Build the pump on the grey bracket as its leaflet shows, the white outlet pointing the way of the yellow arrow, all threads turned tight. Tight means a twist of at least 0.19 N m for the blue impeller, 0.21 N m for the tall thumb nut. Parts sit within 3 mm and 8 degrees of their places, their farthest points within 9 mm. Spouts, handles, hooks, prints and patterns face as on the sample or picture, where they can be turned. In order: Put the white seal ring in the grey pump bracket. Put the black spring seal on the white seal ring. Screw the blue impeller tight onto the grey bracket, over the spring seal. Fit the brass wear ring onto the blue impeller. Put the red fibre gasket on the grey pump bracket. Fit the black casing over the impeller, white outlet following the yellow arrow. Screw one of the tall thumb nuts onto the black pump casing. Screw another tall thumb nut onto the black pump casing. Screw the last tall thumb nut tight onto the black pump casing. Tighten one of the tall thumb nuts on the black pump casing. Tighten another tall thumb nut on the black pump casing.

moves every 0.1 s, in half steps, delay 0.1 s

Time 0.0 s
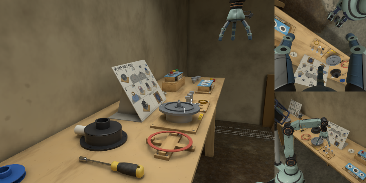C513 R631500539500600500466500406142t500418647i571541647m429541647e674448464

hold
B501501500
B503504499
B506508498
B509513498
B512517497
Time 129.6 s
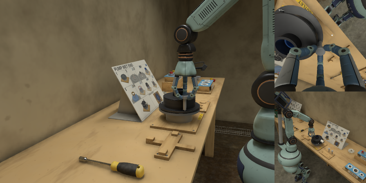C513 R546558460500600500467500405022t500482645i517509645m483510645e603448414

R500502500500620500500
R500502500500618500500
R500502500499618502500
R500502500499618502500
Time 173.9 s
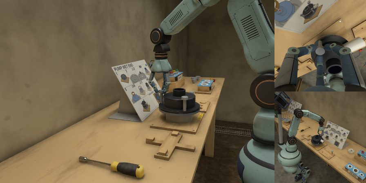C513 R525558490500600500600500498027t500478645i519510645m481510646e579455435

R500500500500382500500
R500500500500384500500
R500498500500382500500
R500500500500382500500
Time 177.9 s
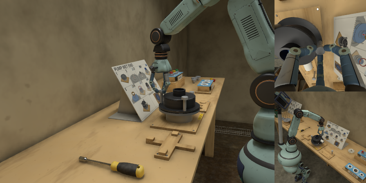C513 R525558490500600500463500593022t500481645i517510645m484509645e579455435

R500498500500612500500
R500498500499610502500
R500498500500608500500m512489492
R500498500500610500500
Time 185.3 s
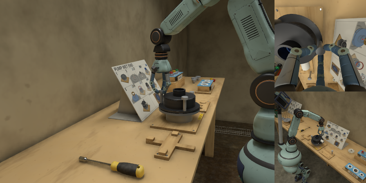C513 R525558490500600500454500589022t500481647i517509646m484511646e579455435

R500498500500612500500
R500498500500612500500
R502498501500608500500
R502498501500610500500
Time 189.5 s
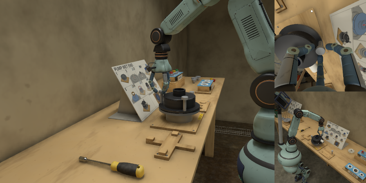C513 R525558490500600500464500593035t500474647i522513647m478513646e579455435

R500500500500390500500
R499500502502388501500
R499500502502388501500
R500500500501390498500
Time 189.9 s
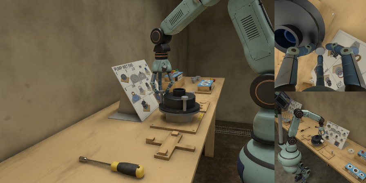C513 R524558490499600500407499537035t500474647i522513647m478513646e579455435

R500500500501388498500
R500500500500390500500
R500500500500390500500
R500500500502388501500
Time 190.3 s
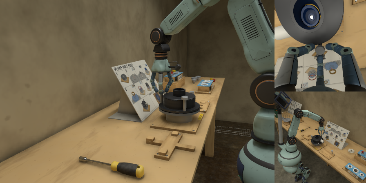C513 R524558490500600500410500457035t500474647i522513647m478513646e579455435

R500500500502390501500
R501500498500414500500
R500500500500458500500
hold
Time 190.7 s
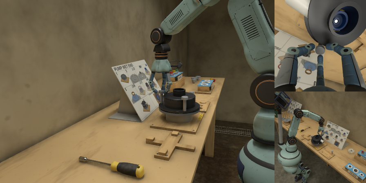C513 R525558490500600500464500407035t500474647i522513647m478513646e579455435

hold
hold
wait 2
R502502501
hold
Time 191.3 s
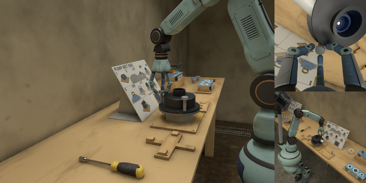C513 R524558490500600500469500405035t500474647i522513647m478513646e579455435

hold
hold
R500500500500504500500t500506499i496497500m504498500
R500500500500506500500
R500500500500506500500t500506500i496497500m504498500
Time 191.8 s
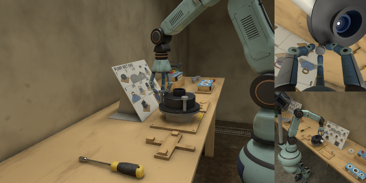C513 R525558490500600500468500405031t500477647i520512647m479512646e579455435

R500500500500514500500t500504500i496498500m504498500
R500500500500550500500t500499500i496498500m504498500
R498500499500588500500t500501500i499500500m500499500
R498500499498606499500t500507498i493496497m506495497
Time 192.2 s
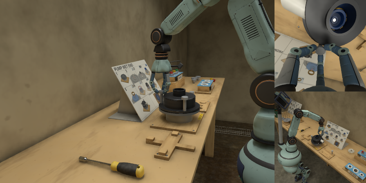C513 R525558490500600500443500418025t500479647i518509647m483511647e579455435

R500500500498610499500t500512495i487494493m511492494
R500500500500610500500t500515493i483492490m515490491
R500500500500612500500
R500498500500610500500
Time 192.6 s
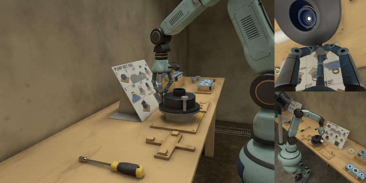C513 R525558490500600500401500485022t500482646i517509646m483510646e579455435

R500498500500610500500t500513494
R500498500499612502500
R500498500499614502500
R500498500500612500500
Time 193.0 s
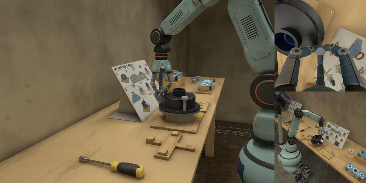C513 R525558490500600500422500563022t500482646i517509646m484510646e579455435

R500498500500610500500
R500498500500610500500
R500498500499612502500
R500498500499612502500
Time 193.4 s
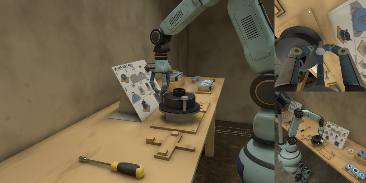C513 R525558490500600500493500600022t500482646i517509646m484510646e579455435

R502498501500612500500
R502498501500612500500
R500498500500612500500
R502498501500612500500
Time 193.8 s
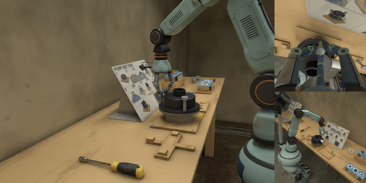C513 R525558490500600500569500573022t500482646i517509646m484510646e579455435

R502498501500612500500
R500498500500612500500
R500498500500610500500
R501498498500610500500
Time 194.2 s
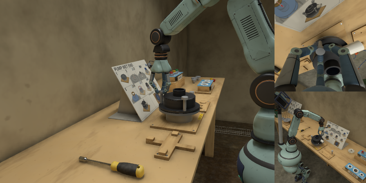C513 R524558490500600500600500497022t500482646i517509646m484510646e579455436

R501498498500602500500i485491492m513489492
R501498498500566500500
R501498498500522500500
R500498500500504500500
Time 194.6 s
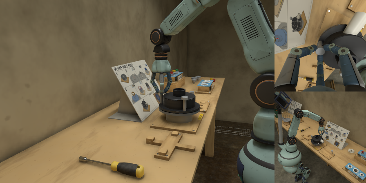C513 R525558490500600500581500442022t500481646i517509646m483510646e579455436

hold
Rt500510495i488494494m510492494
R501498498500498500500t500503498i496498498m504497498
R501498498500496500500t500499500i501500500m499500500
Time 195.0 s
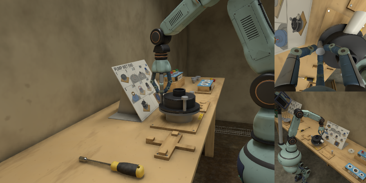C513 R525558490500600500581500442022t500481646i517509646m483510646e579455436

R500498500500494500500t500497500i503501500m497502500
R500500500500484500500t500496500i504502500m496503500
R500500500500448500500m497502500
R500500500500412500500t500497500i502502500
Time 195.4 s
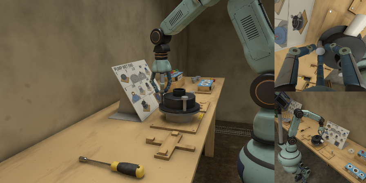C513 R525558490500600500585500447028t500478647i519510646m481511646e579455436

R500500500500394500500
R500500500500390500500i501501500
R500500500500390500500m499500500
R500500500500388500500
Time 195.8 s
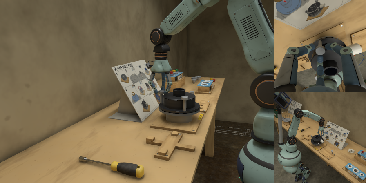C513 R525558490500600500599500517033t500475647i521512646m479512646e579455436

R500500500500388500500
R500500500502388501500
R500500500502390501500
R500500500500392500500
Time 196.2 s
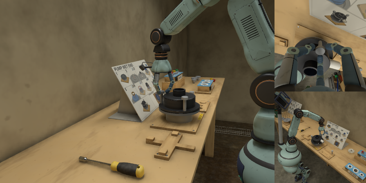C513 R525558490500600501545499589034t500475647i522512646m478512646e579455435

R500500500500390500500
R500500500500390500500
R500500500500388500500
R500500500500388500500
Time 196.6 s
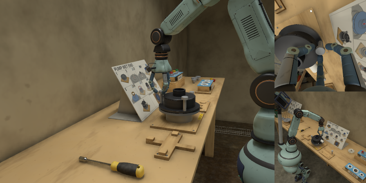C513 R525558490500600500465500594034t500475647i522512646m478512646e579455435

R500500500501390498500
R500500500501390498500
R500500500500390500500
R500500500500390500500
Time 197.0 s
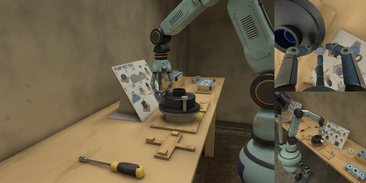C513 R525558490500600500408500538034t500475647i522512646m478512646e579455435

R500500500500390500500
R500500500500392500500
R500500500502388501500
R500500500502388501500
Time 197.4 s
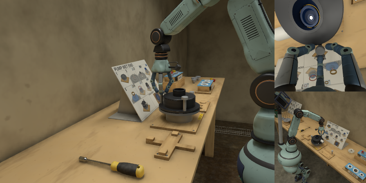C513 R525558490500600500409500459034t500475647i522512646m478512646e579455436

R500500500500388500500
R500500500500398500500
R500500500500436500500
R500500500500476500500
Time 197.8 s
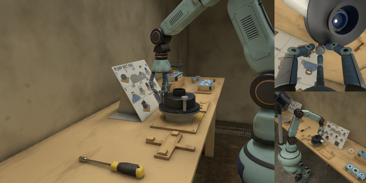C513 R525558490500600500463499407034t500475647i522512646m478512646e579455436

hold
hold
R500500500500504500500t500505500i496498500m504498500
R500500500500506500500
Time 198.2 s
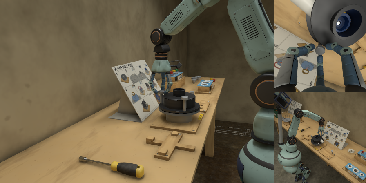C513 R525558490500600499467499405034t500475647i522512646m478512646e579455436

R500500500500508500500t500505500i496498500
R500500500500514500500i496498500m504498500
R500500500500550500500t500499500i496498500m504498500
R500500500500588500500t500499500i500501500
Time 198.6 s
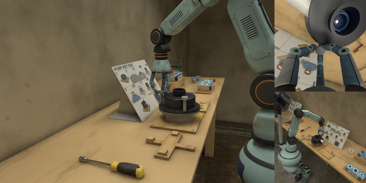C513 R525558490500600500457499410025t500479647i518510647m482510647e579455436

R500500500500606500500t500506498i494497498m504497498
R500500500500612500500t500512496i488494494m510493494
R500500500498612499500t500515494i483491491m515490491
R500500500498612499500
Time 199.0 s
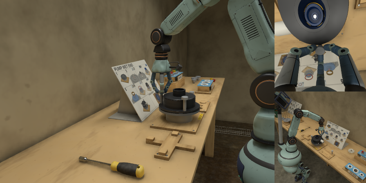C513 R525558490500600500406500467022t500481647i517509647m484511646e579455435

R500500500500610500500m515490491
R500498500500610500500
R500498500500610500500
R500500500500612500500
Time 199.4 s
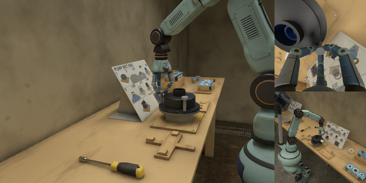C513 R525558490500600500412500547022t500481647i517509646m485511646e579455436

R500498500499610502500
R500498500499610502500
R500498500500610500500
R500498500500612500500
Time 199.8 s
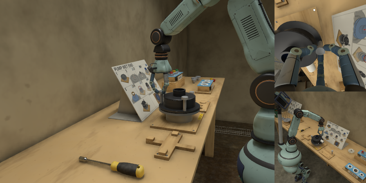C513 R525558490500600500474500597022t500481647i517509646m485511646e579455436

R500498500500610500500
R500498500500610500500
R500498500500610500500
R500498500500610500500
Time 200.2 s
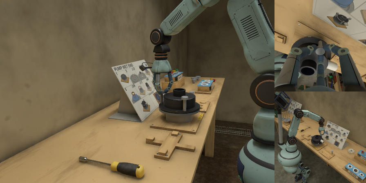C513 R525558490500600500554500584022t500481647i517509646m485511646e579455436

R500498500500610500500
R500498500500612500500
R500498500500612500500
R500498500500610500500
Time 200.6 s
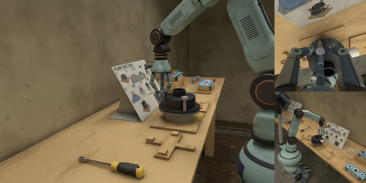C513 R525558490501600500598500518022t500481647i517509646m485511646e579455436

R500498500500610500500
R500498500500604500500
R500498500500564500500
R500498500500524500500
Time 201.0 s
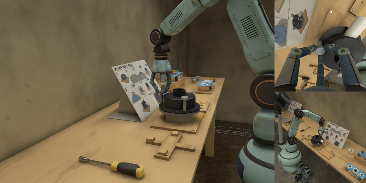C513 R525558490500600500583500445022t500481647i517509646m485511646e579455436

Rt500511495i486494493m512491494
Rt500509496i488495494m509493495
hold
hold
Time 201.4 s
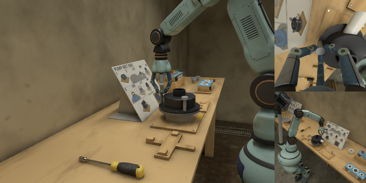C513 R525558490500600500581500442022t500481647i516510646m484511646e579455436

hold
R501496498
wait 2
R501494498t500508497i491495496m508494496
R500490500t500503499i497498499m503498499
R500472500500498500500t500499500i501501500m499501500
R502454501500492500500t500497500i502502500m497502500
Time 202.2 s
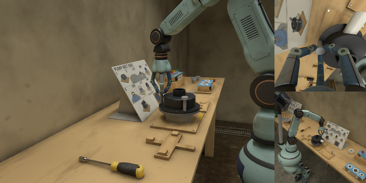C513 R525558490500600500581499442023t500480647i517510647m484511647e579455436

R510450508500474500500t500494500i504503500m495502500
R520456521500454500500t500485500i513508500m487507500
R539474543500438500500i512507500m488506500
R555490563500426500500i509505500m491504500
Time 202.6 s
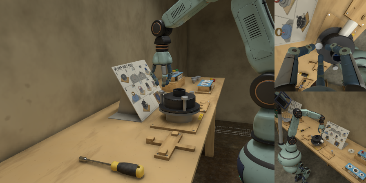C513 R527548492500600500591500458036t500473647i522513647m478514647e582453433

R564500571501418498500
R565500574503416499500t500499500
R568500577502412501500
R568500577500412500500
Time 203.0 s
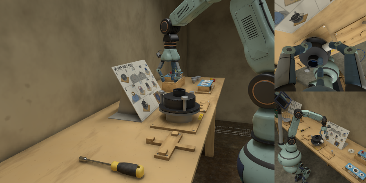C513 R539547507500600500599500515054t500465647i530518647m470518647e583454438

R568500579501412498500
R565502575503414499500
R565502574503416499500
R569500575503414499500
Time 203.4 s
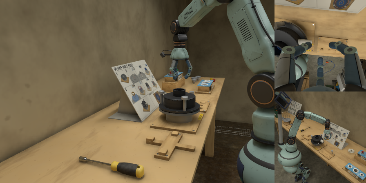C513 R554547524500600500570501572055t500465647i530518647m469518647e584457447

R568500577501412498500
R565504575501414498500
R561520569503414499500
R556540564503414499500
